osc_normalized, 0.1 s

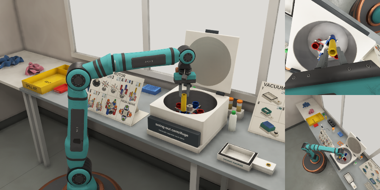R 567 -351 1074, 0 0 -100, -77 63 1, 28. Base. Camera -557 -1258 1773, 60 67 -44, 73 -68 -3

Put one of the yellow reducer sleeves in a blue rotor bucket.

[0.000, -0.001, -0.024, 0.000, 0.000, 0.000, 1.00, 0.000, 0.000, 0.000]
